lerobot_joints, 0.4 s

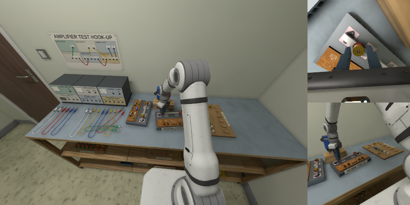R joints -14 36 102 0 42 -40, 585 129 76, 0 0 -100, 81 -59 0, 33. Torso joints 531. Base. Camera 6 157 717, 73 6 -68, 9 -100 0
{"j1.pos": -13.8, "j2.pos": 36.2, "j3.pos": 102.1, "j4.pos": -0.1, "j5.pos": 41.7, "j6.pos": -40.2, "grip.pos": 30, "t1.pos": 530.6, "forward.pos": 0.0, "left.pos": 0.0, "turn_left.pos": 0.0}

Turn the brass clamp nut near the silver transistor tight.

{"j1.pos": -13.8, "j2.pos": 36.3, "j3.pos": 102.1, "j4.pos": 0.0, "j5.pos": 41.7, "j6.pos": -40.6, "grip.pos": 12, "t1.pos": 530.6, "forward.pos": 0.0, "left.pos": 0.0, "turn_left.pos": 0.0}
